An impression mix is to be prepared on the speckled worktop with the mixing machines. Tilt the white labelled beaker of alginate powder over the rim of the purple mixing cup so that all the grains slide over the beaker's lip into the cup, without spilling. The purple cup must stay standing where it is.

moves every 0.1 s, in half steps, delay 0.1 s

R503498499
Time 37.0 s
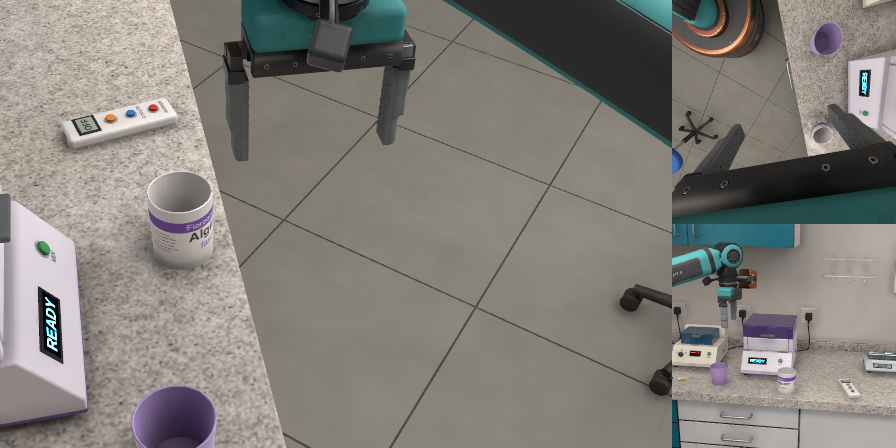C543 R503606386500600500403500475110

R502498501502502501500
R501502503502506504500
R497506510505514507500
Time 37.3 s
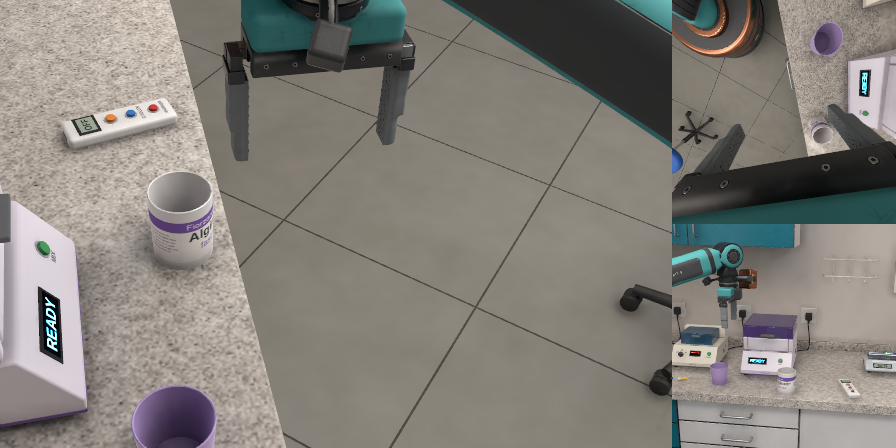C543 R503606386500600500403500475110

R494512518506524513500
R489518526509532517500
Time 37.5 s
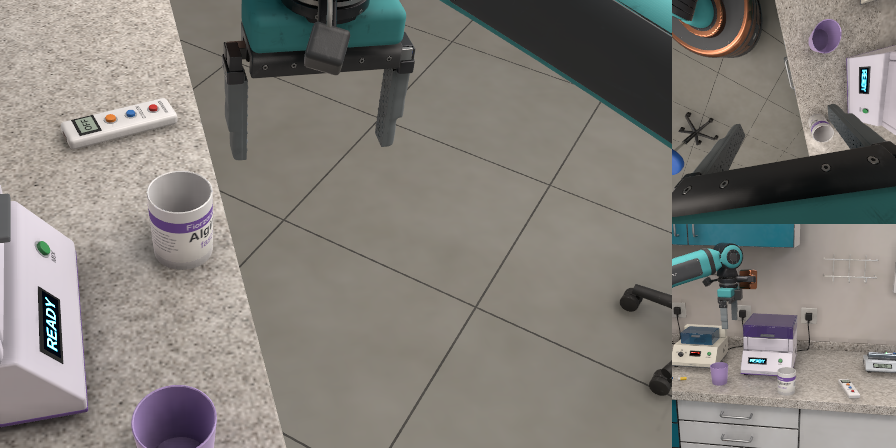C543 R503607387498600502402498480110

R488522532510536519500
R485524533510540519500
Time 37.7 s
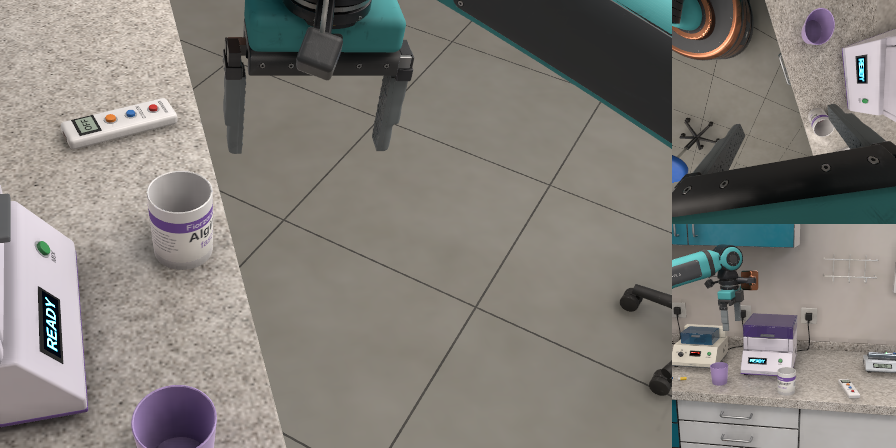C543 R501609390493600505401494490110

R484524535509542521500
R484524535506542522500
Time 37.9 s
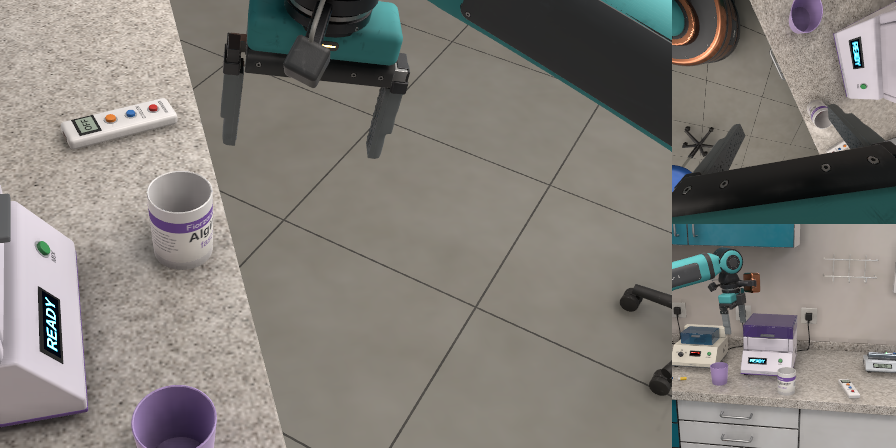C543 R500611393488599508401488501110

R486524536506542522500
R487526534503542523500
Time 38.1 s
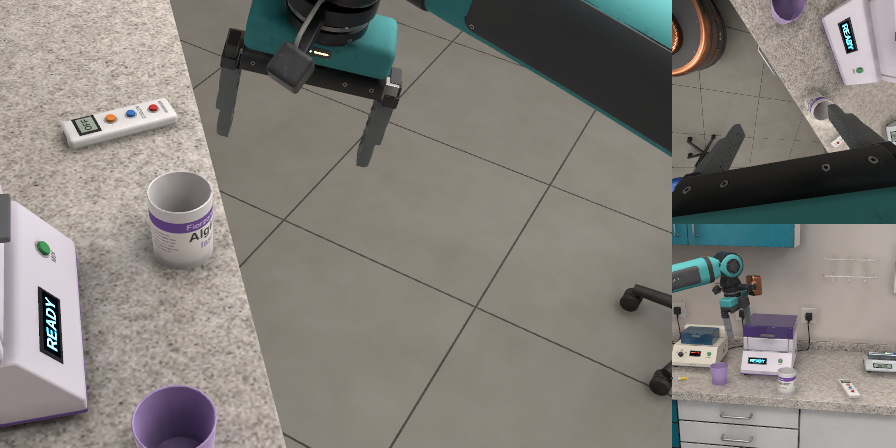C543 R498614396483598512403482514110

R485526533501542522500
R484528535499542522500
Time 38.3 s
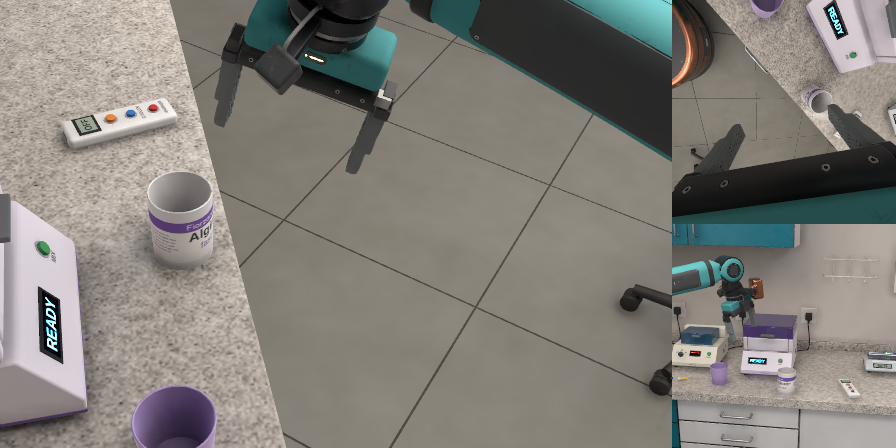C543 R497616399479596515407475526110

R484528535497542521500
R486528536495542520500
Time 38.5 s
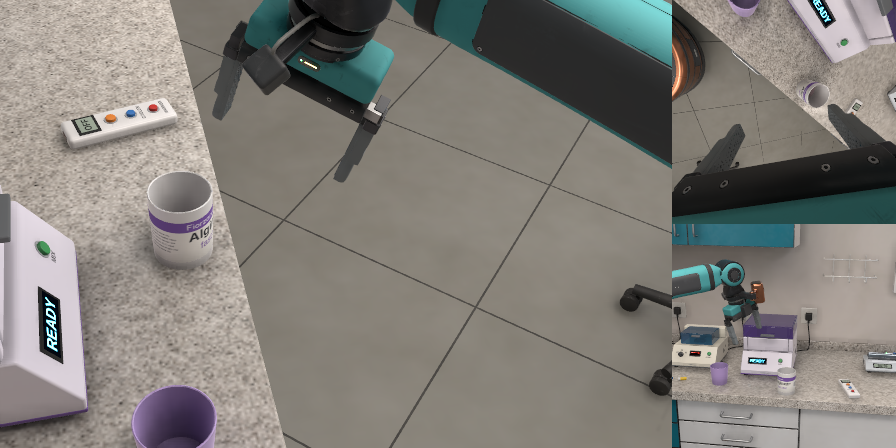C543 R495619402474595517412470537110

R485526533493542519500
R485528533491542520500
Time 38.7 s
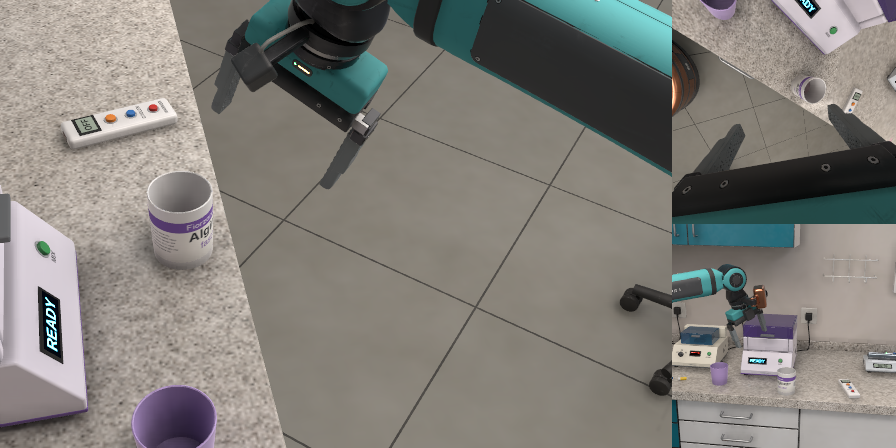C543 R494621406471594519420465549110

R484528532489542519500
R484528532488542521500
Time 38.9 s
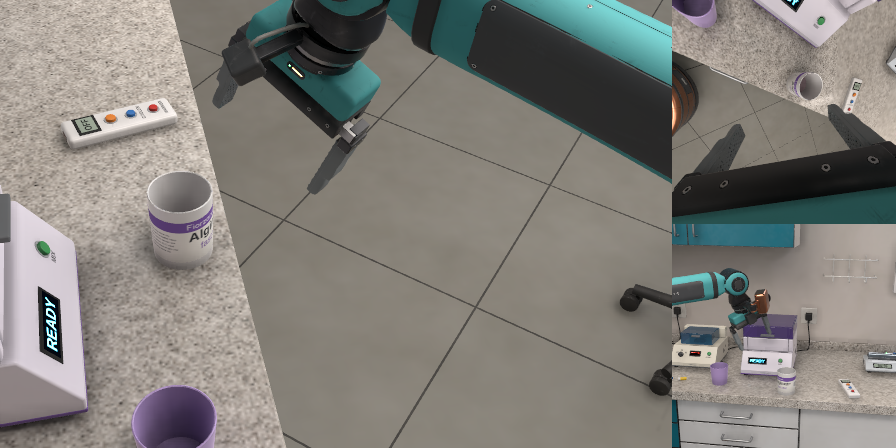C543 R492624408468593520429462560110

R484528532486542520500
R485530530486540520500
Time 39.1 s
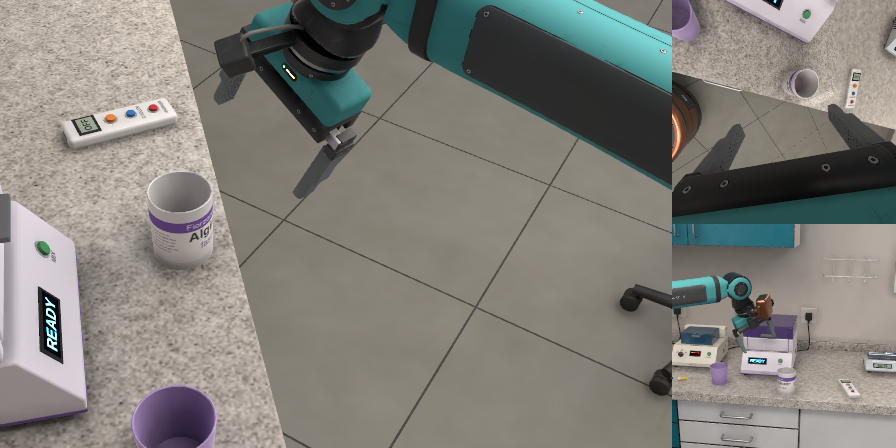C543 R491627412465591521440461569110

R483528529485540519500
R483530529482540519500
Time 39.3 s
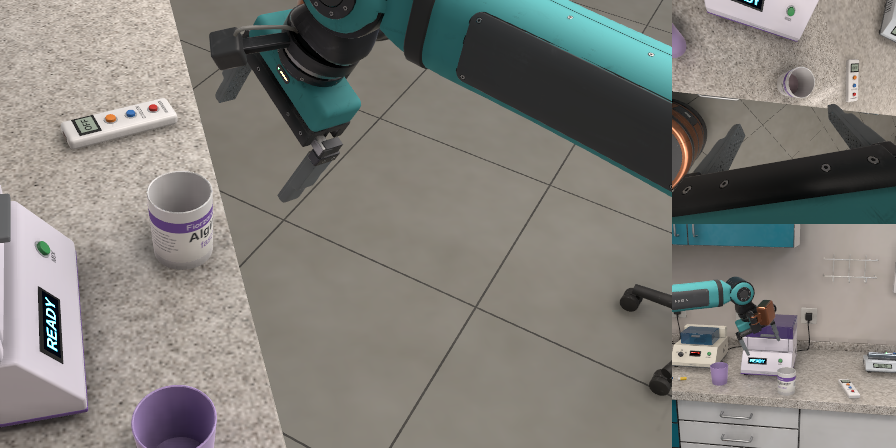C543 R489630414463590522451461578110

R481530528480538518500
R482530527478538517500
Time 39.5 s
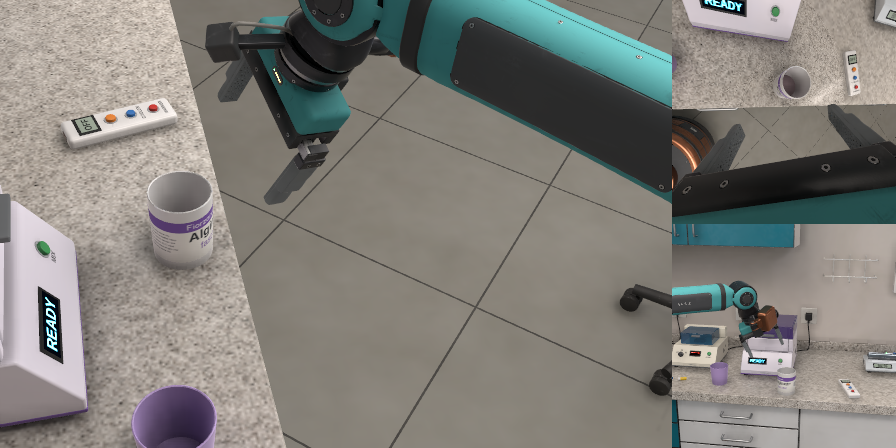C543 R488633417460589521463463585110

R481530526478538517500
R482530524477538519500
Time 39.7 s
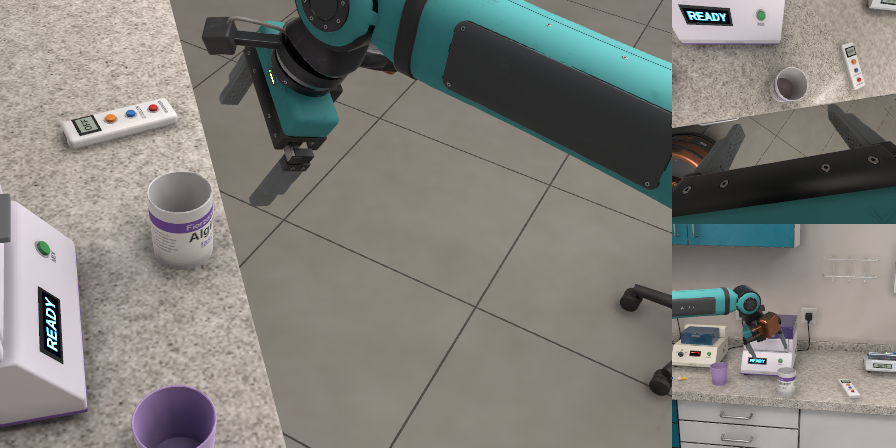C543 R486635419458588520475467591110

R480530523476536518500
R479532520474534517500
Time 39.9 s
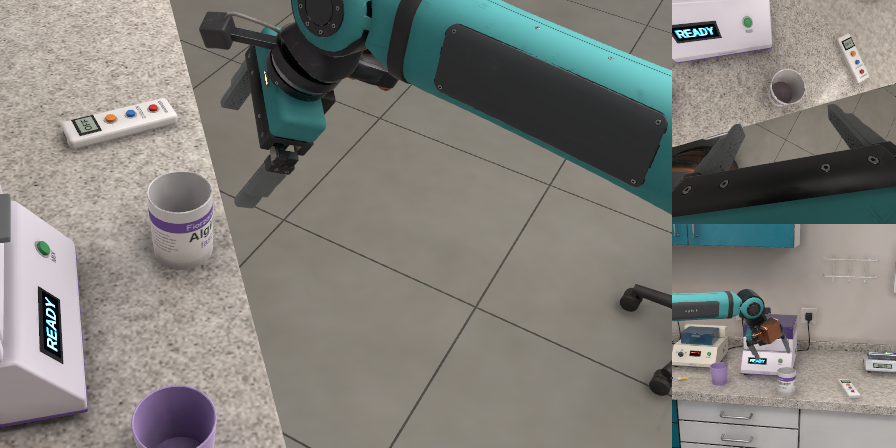C543 R484638422455587519487473595110

R476534521472534516500
R471538518473530519500
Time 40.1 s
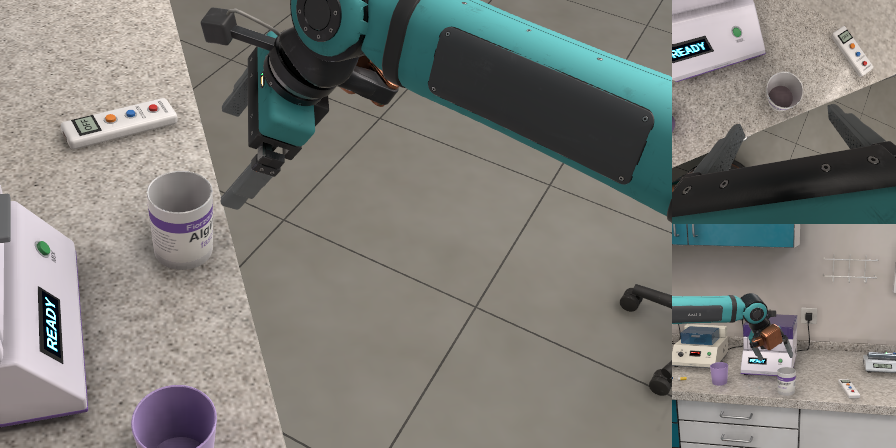C543 R482641424452586517499480598110

R467542518472524521500
R467540513477516519500
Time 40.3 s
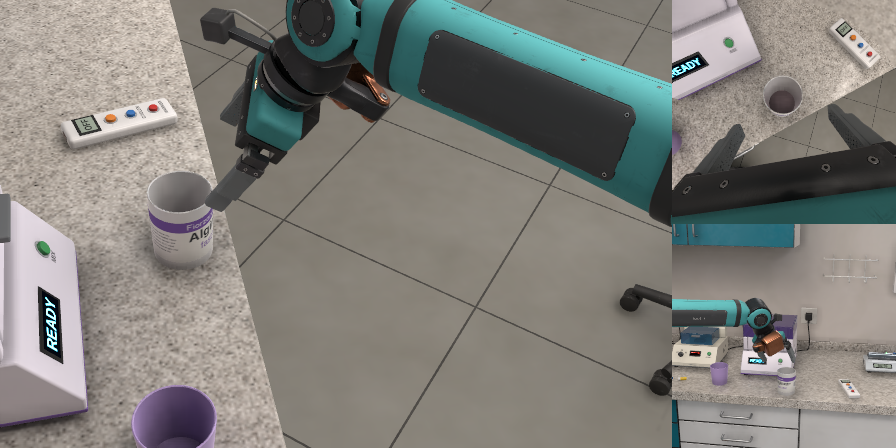C543 R479645425449585514509489599110

R472534509482508515500
R483520502490504510500
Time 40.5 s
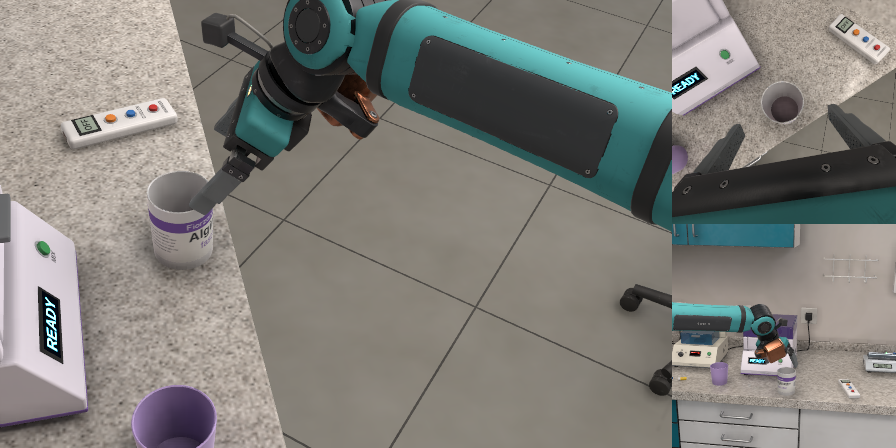C543 R476649427445583511514496599110

hold
hold
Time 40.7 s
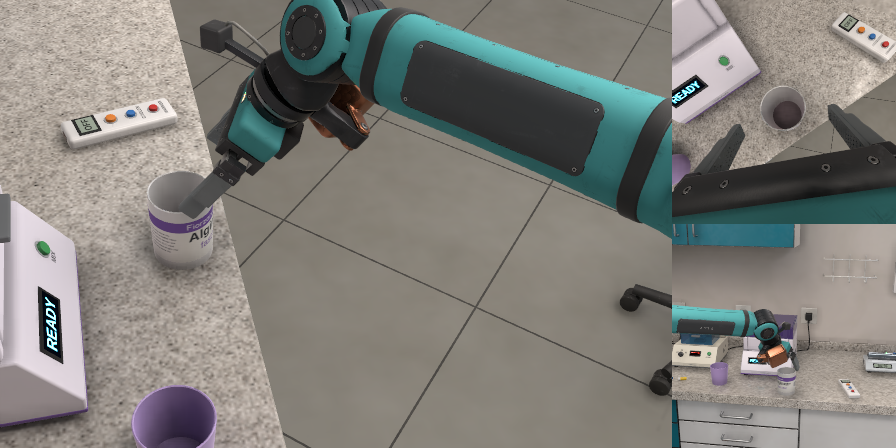C543 R474651427443581509515500599110

hold
hold
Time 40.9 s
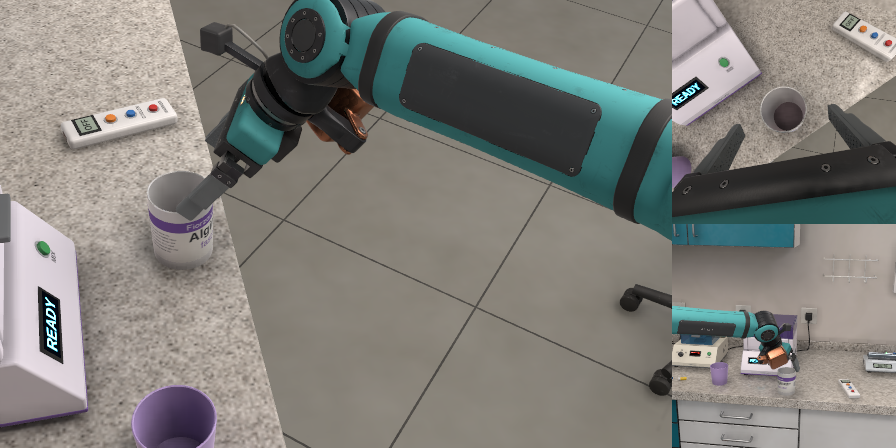C543 R474651427442581509515500599110

hold
hold
R504494498
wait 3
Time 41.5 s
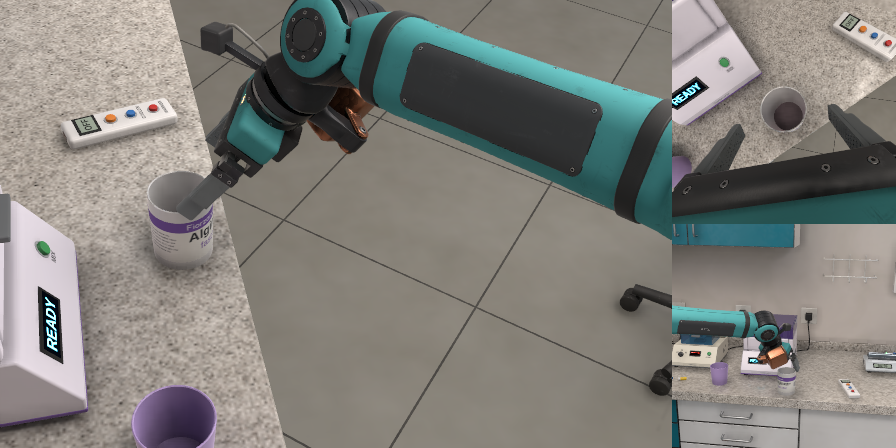C543 R474651427442581509515500599110

R501500498
R499510497501498503500
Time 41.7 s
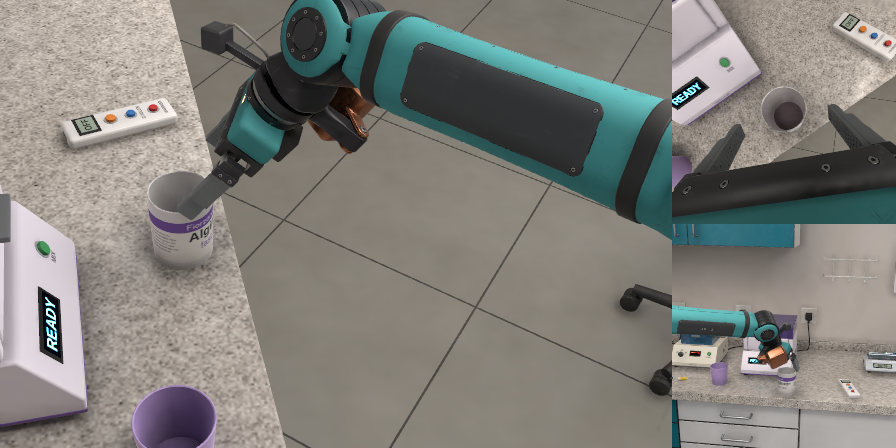C543 R474651427442581509515500599110

R497528498
R492554498501500505500
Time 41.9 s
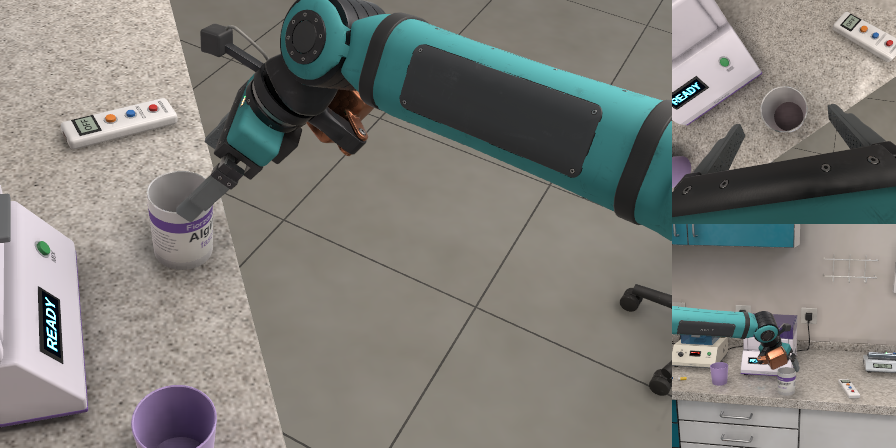C543 R474653427442581508514500599110

R488578497502500508500
R484594495500500512500
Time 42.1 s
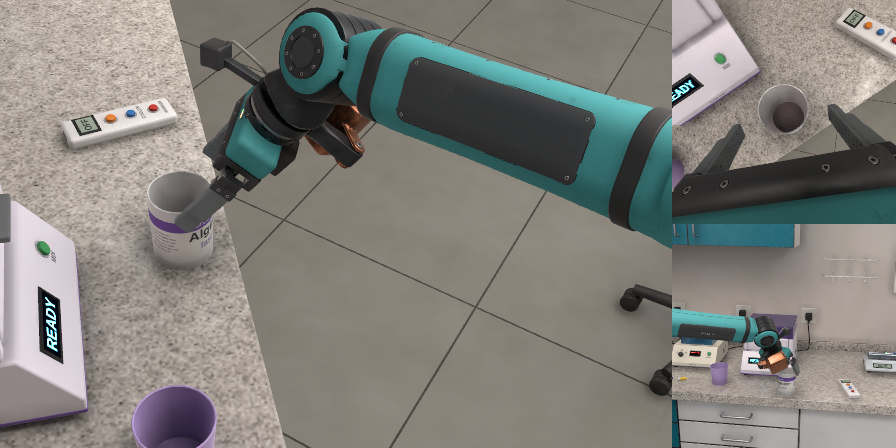C543 R473659427440580509514500599110

R483598497502500513500
R480600498502500513500
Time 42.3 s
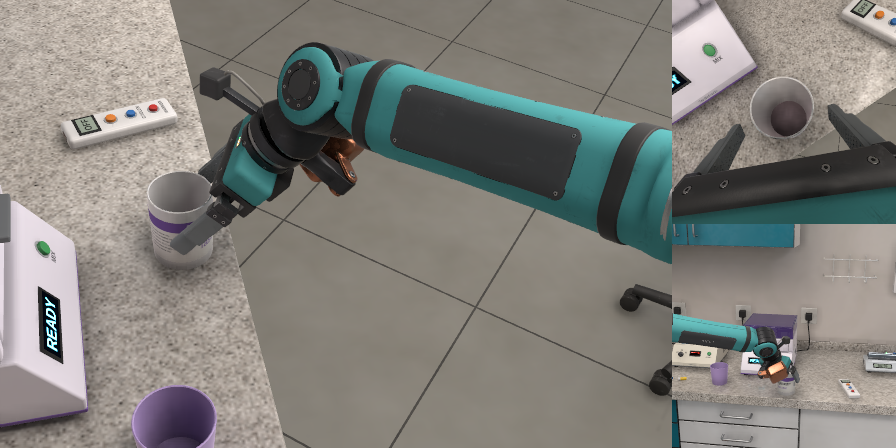C543 R471668427437577509514500599110

R479598500502500513500
R478596499502500513500
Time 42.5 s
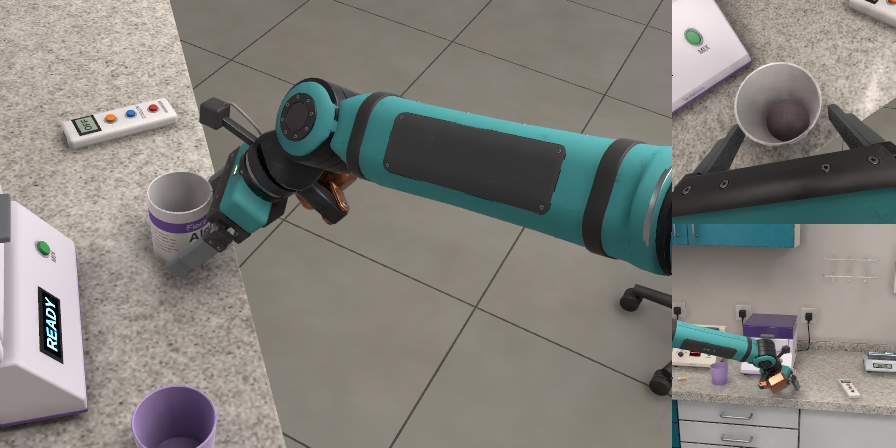C543 R469677427434575509514500599110

R477588500502502513500
R474596501502502508500
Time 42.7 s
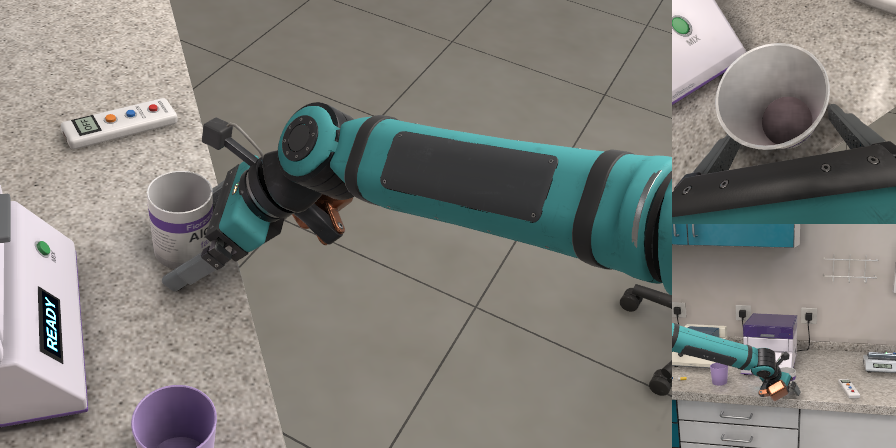C543 R468678427429570510514500599110

R495504501500500500500
R493506500499500495500
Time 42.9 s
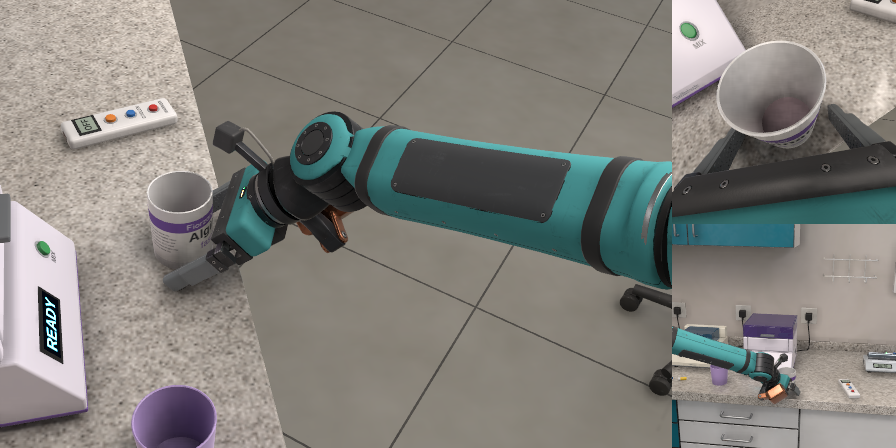C543 R469678427427567510514500599110

R491506499
R493506500
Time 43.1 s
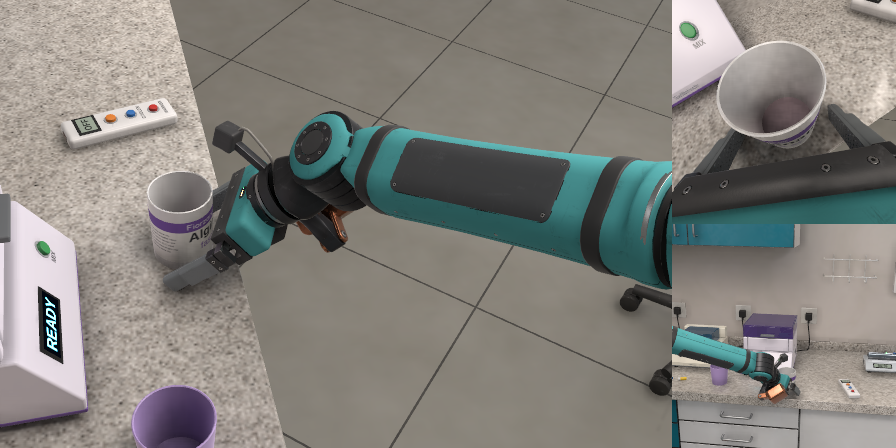C543 R468678427427568510514500599110

hold
hold
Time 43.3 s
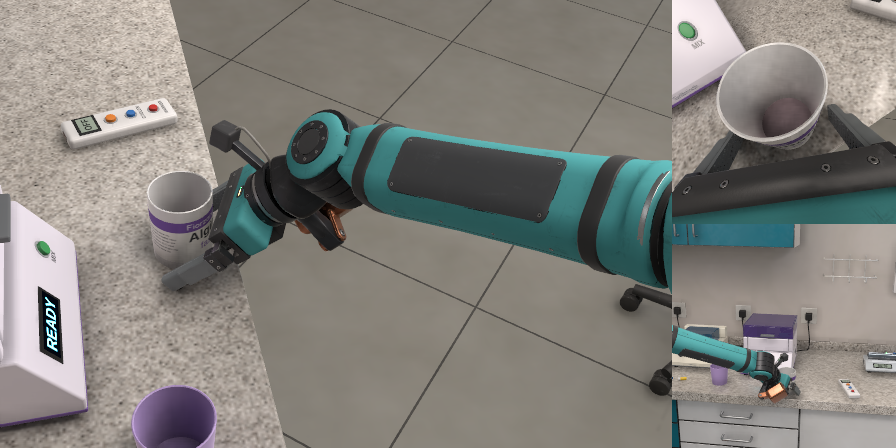C543 R468678427428569510514500599110

R494504499
R496502500
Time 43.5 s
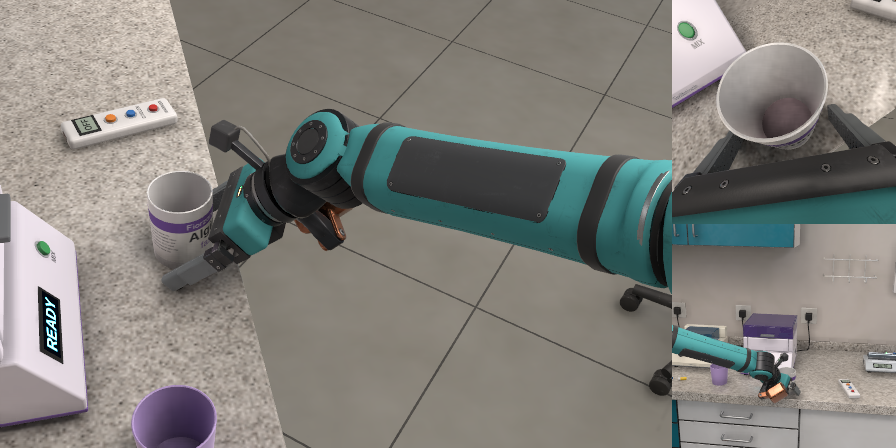C543 R468678427428569510514500599110

R496500500
R498498499
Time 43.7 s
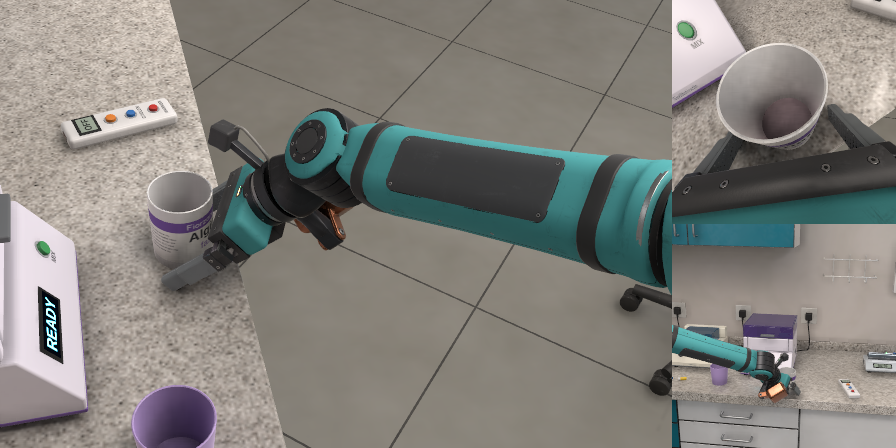C543 R468678427429569510514500599110

R499496497
R499494497
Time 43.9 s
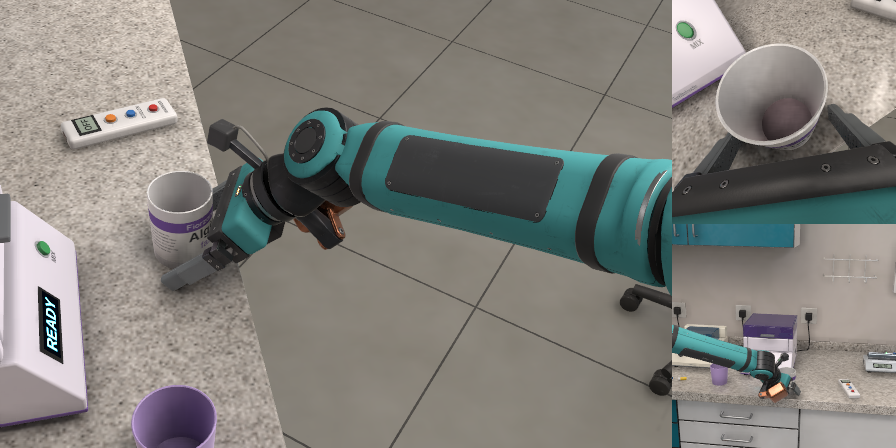C543 R468678427429569510514500599110

R501484498
R500472500
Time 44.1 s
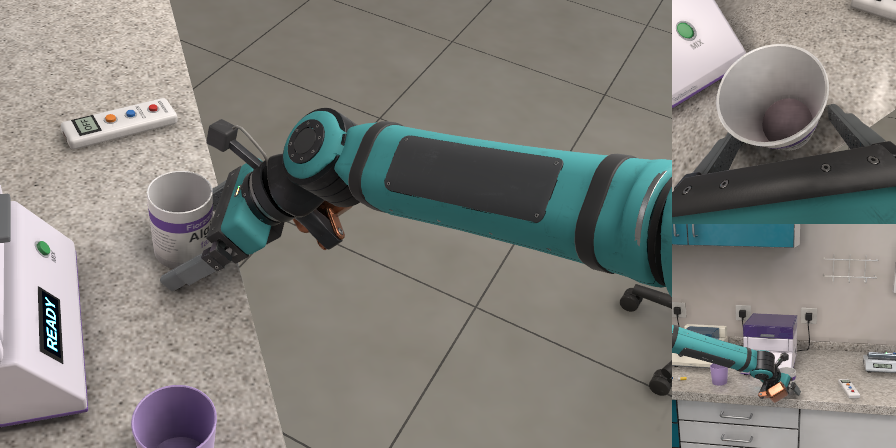C543 R468678427429569510514500599110

R497460501
R493454500
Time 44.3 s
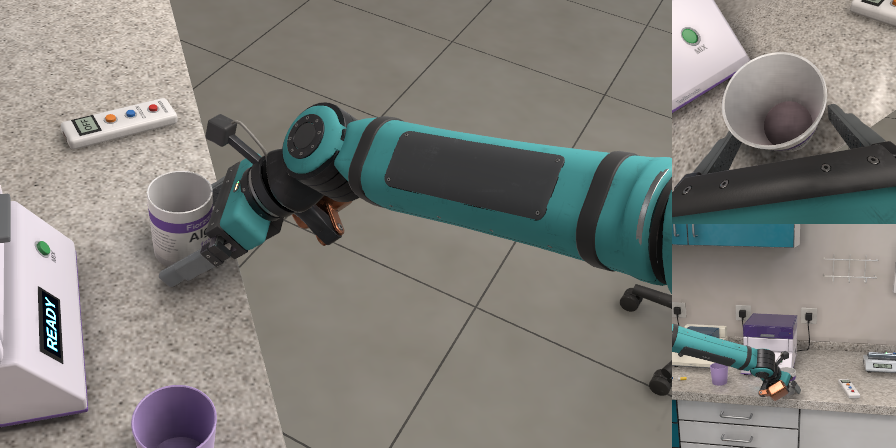C543 R467675427429569510514500599110

R485460503
R481470505
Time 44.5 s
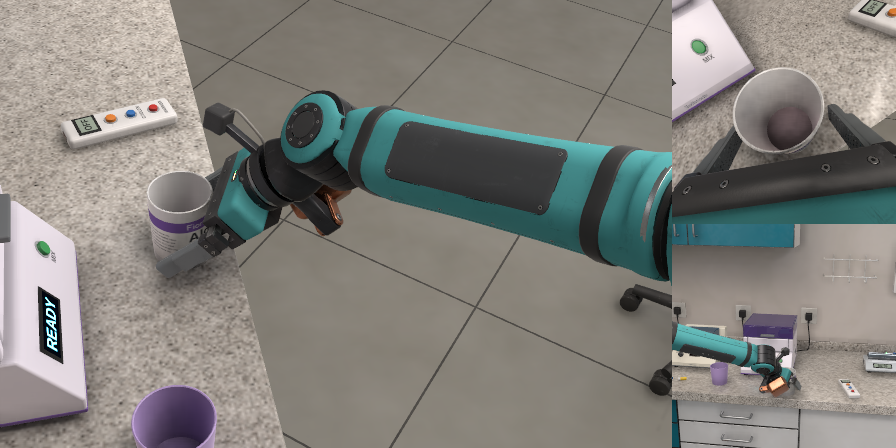C543 R466671427429569510514500599110

R485484503
hold
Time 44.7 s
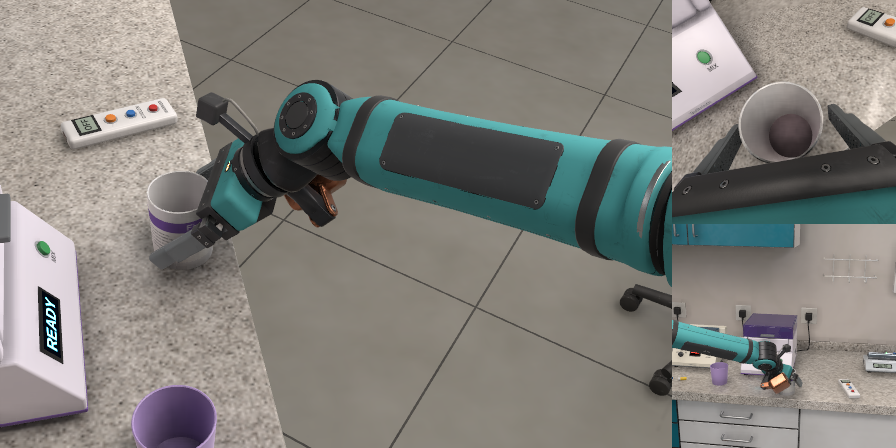C543 R464670428429569510514500599110

hold
hold
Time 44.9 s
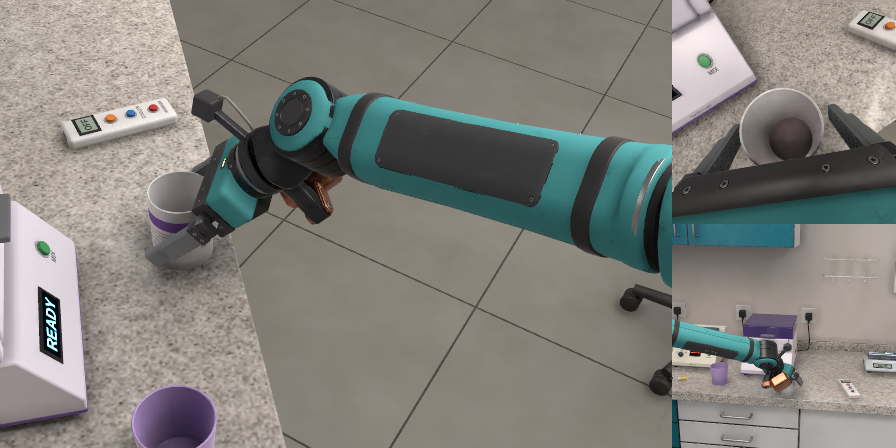C543 R464669428429569510514500599110

hold
R503496499500500500460
R503496499500500500460
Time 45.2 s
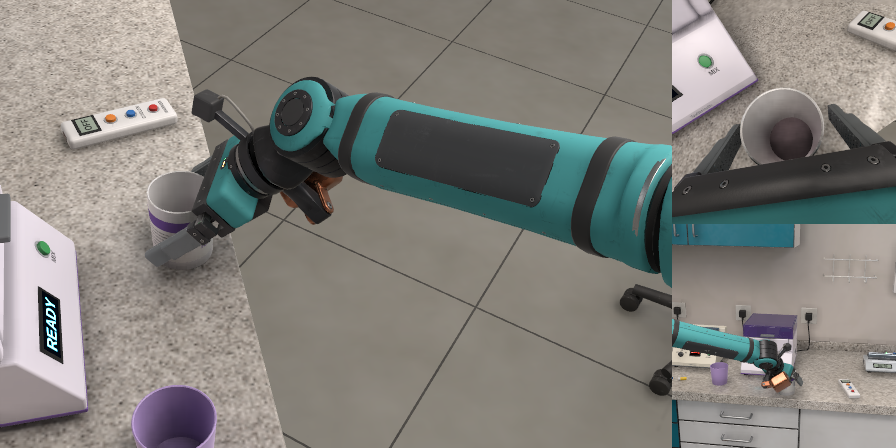C543 R464669428429569510514500599109

R503496499500500500460
R501498498500500500460
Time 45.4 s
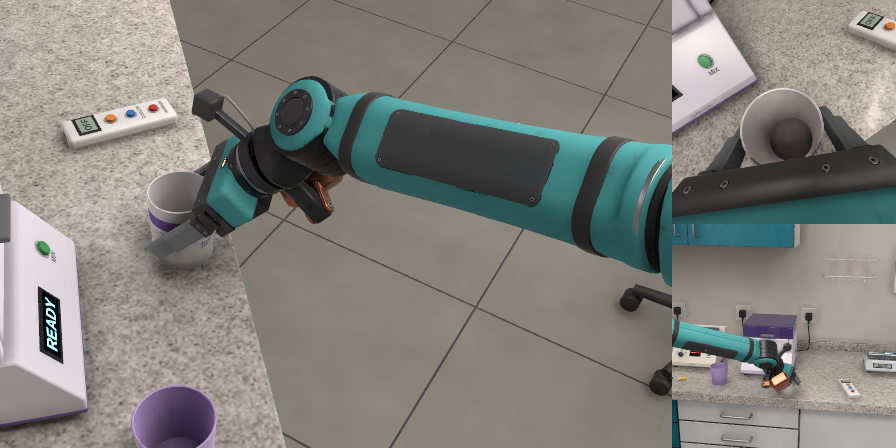C543 R464669428429569510514500599071

R501498498502500501460
R501498498502500501490
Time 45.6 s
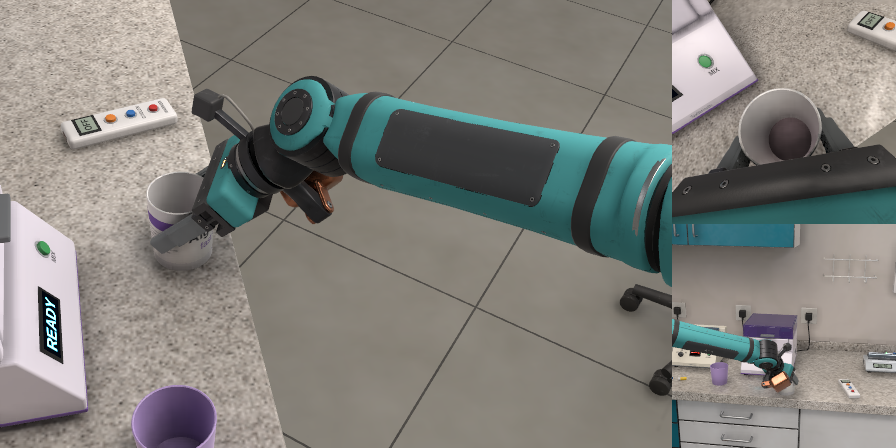C543 R464669428429569510514500599070

R501496498500500500490
R501484498500500500490
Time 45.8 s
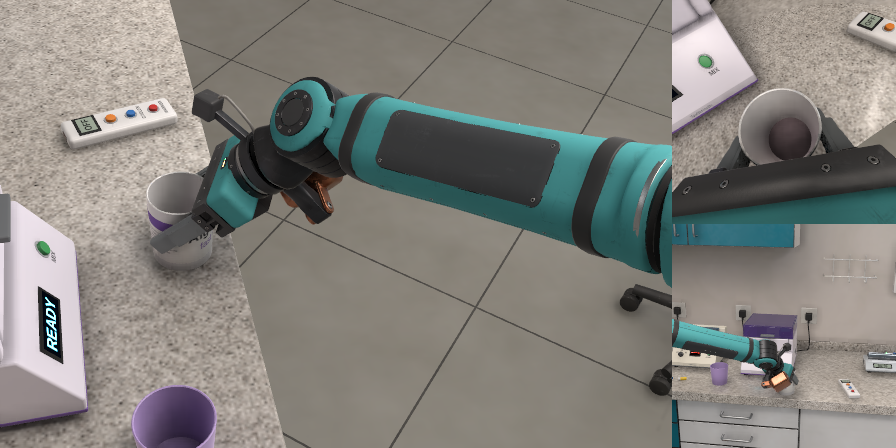C543 R464669428429569510514500599070

R502468497
R504438489500496500500
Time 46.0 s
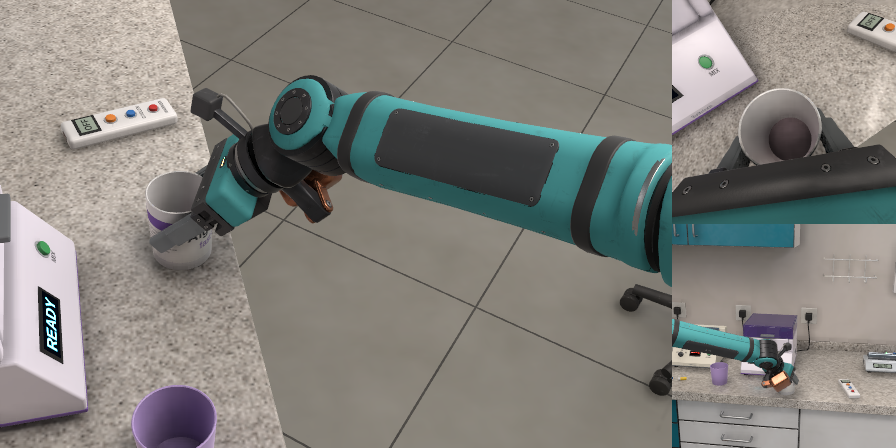C543 R464668428429569510514500599070

R504412477500490500500
R503400458500478500500
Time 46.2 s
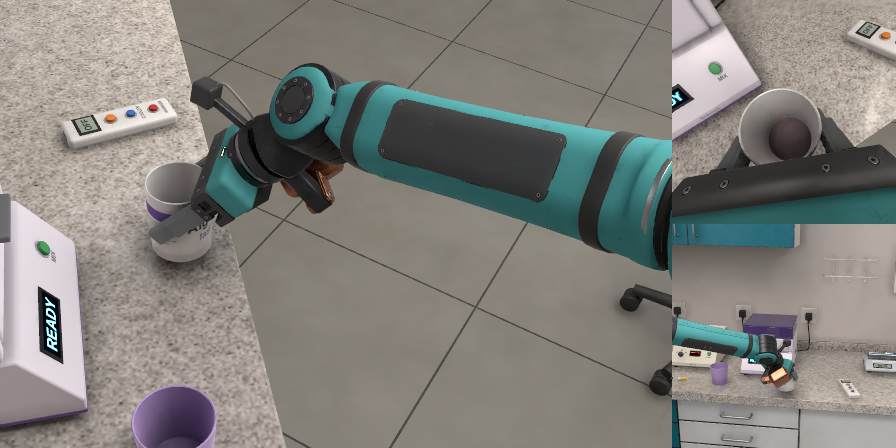C543 R464661426429570508512500599070

R503404439500466500500
R503424430500456500500
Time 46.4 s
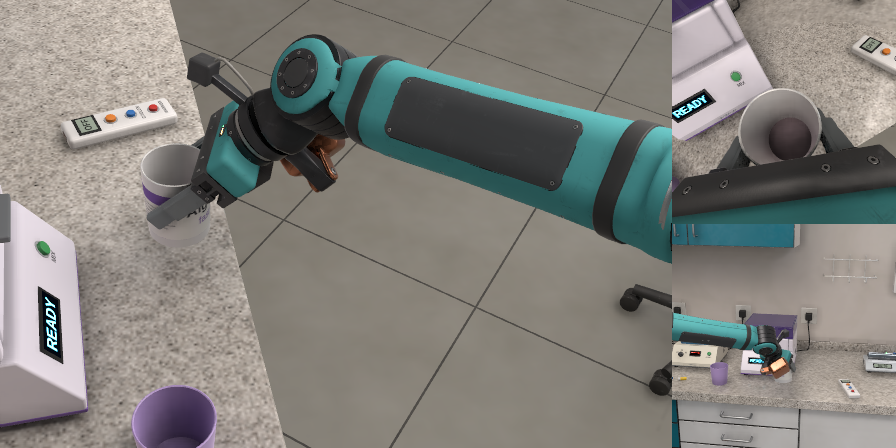C543 R464653422428570502503500600070

R504442429500452500500
R505460431499452502500
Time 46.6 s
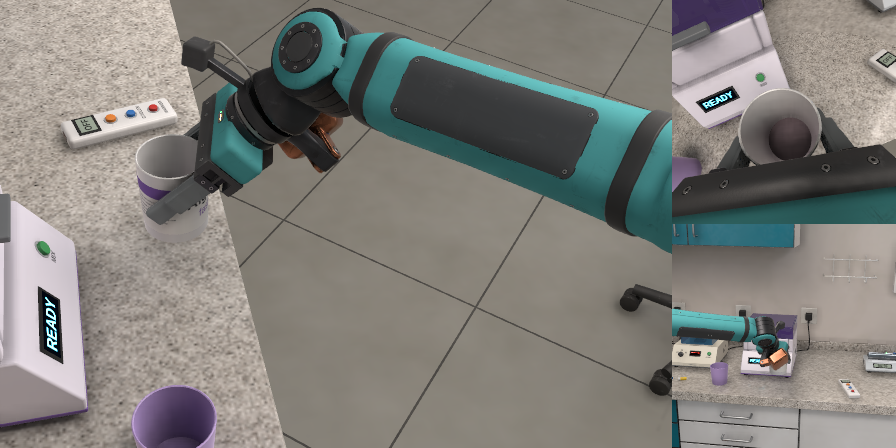C543 R464647416429570493489500599070

R505470431500452500500
R507476432503452499500
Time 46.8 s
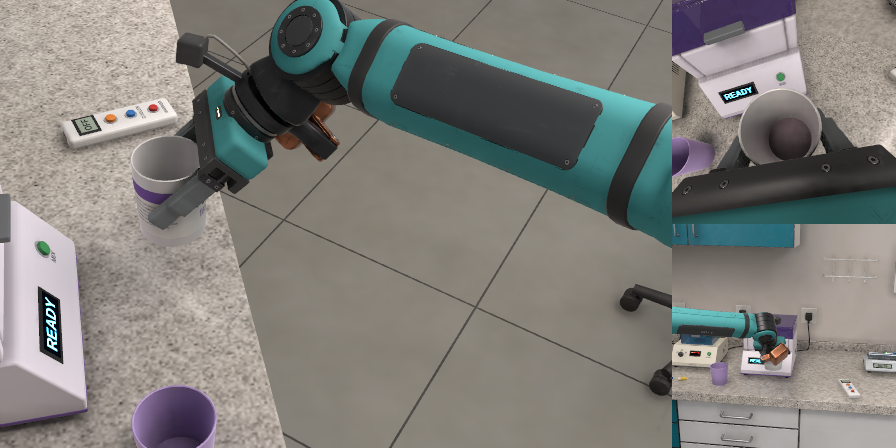C543 R464645410430570483476500597070

R508482435507454495500
R508488438511456493500
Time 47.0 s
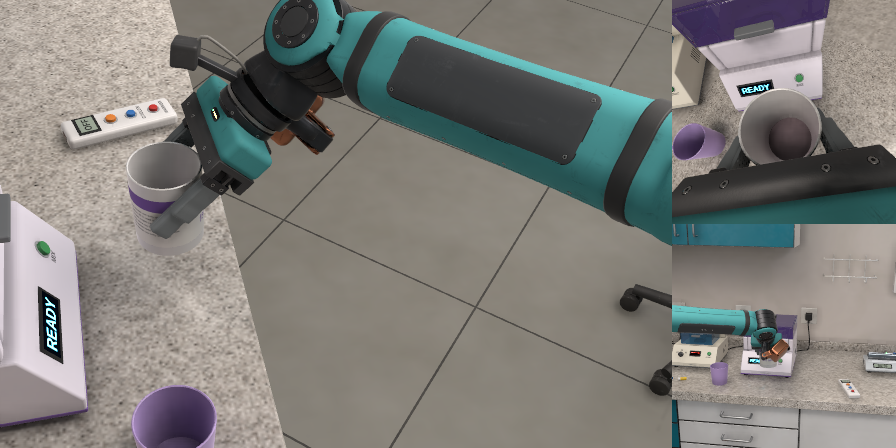C543 R465643404434571475462498593070

R508492442518458489500
R508494447523460488500
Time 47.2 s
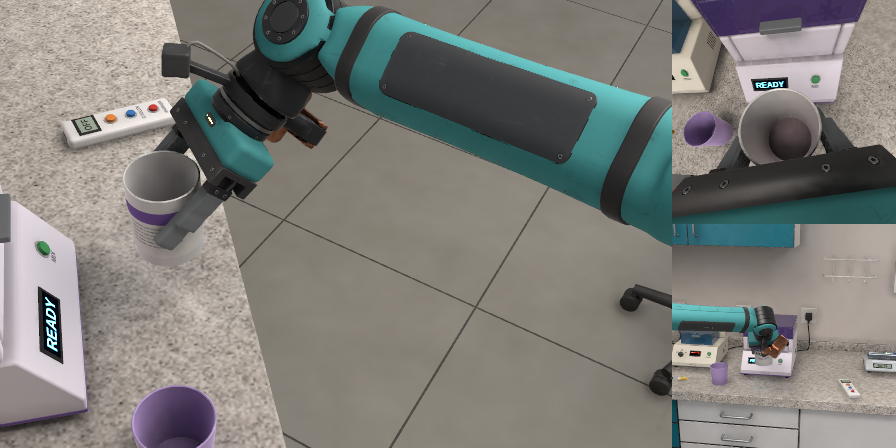C543 R465643399440574470451496587070

R509496452528464488500
R510496455529466489500
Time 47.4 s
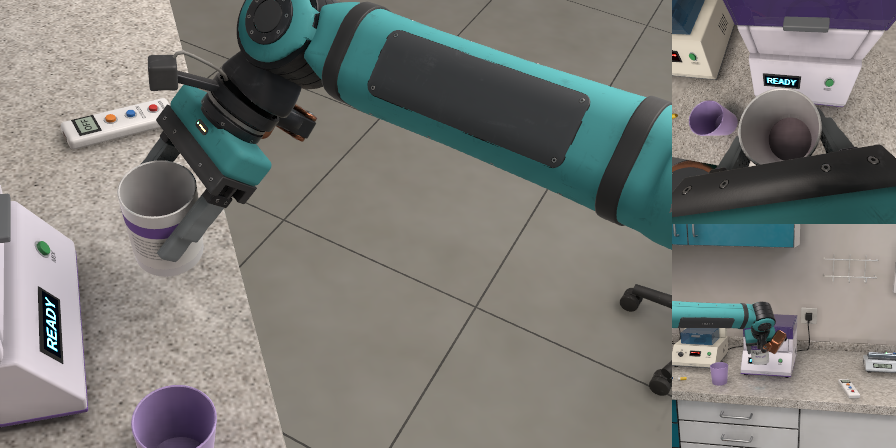C543 R466643395446579469441491580070

R510496459531468490500
R510498459533468491500
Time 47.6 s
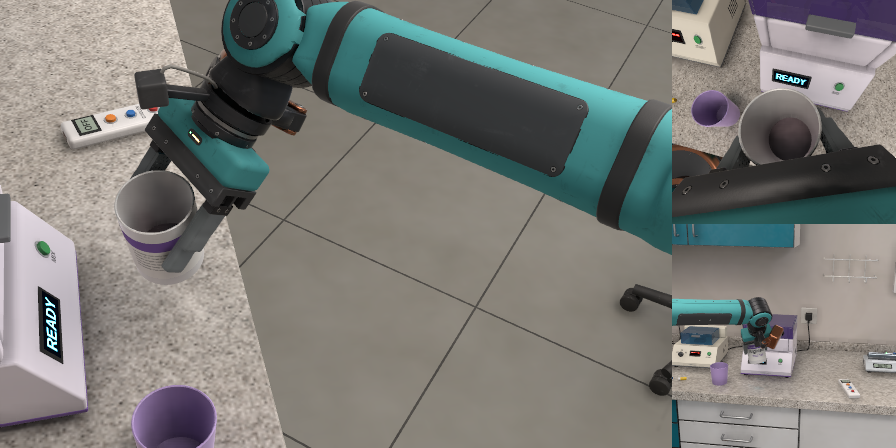C543 R466642391452583472433486573070

R507500460535470492500
R507500460535470495500
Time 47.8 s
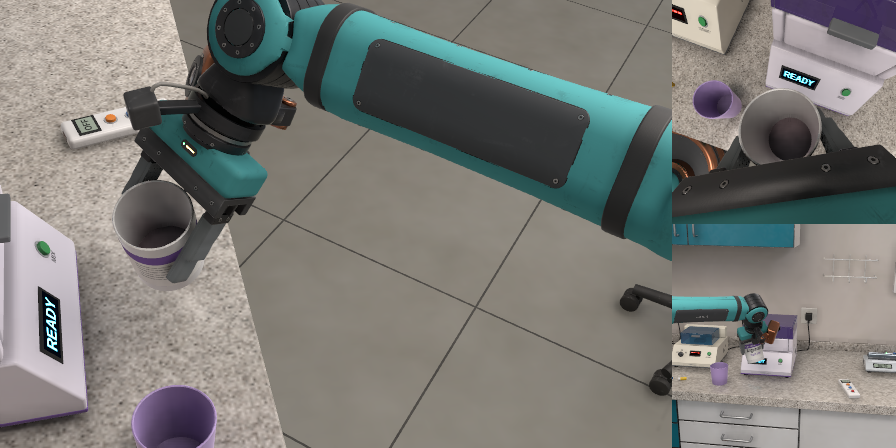C543 R467643388456587476426481565070

R506500462534470497500
R506500462534468497500
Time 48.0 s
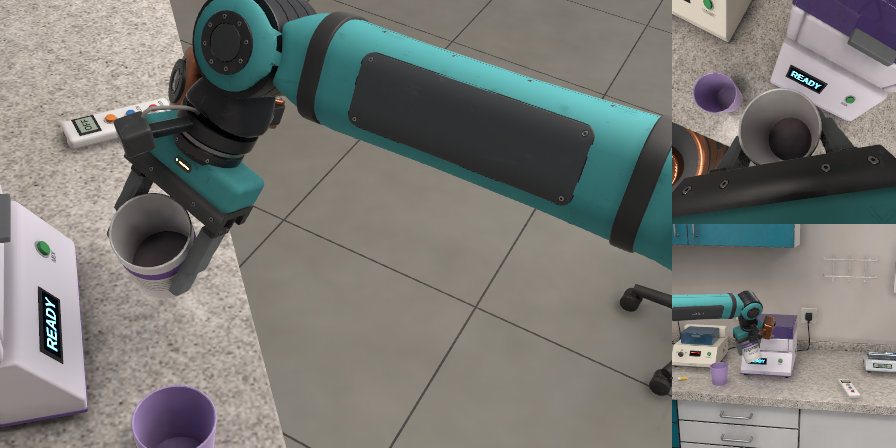C543 R467643385460590482420475555070

R504502461535468499500
R504502461534468501500
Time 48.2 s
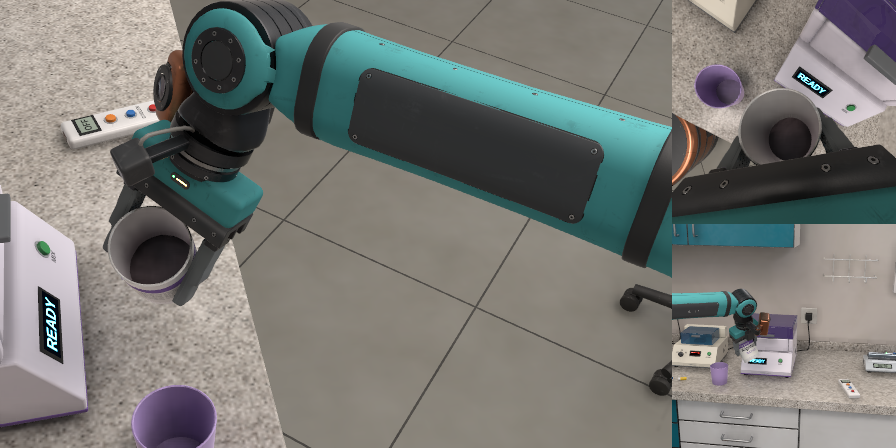C543 R467643381462592487415471544070

R506502462535470504500
R503502463534470506500
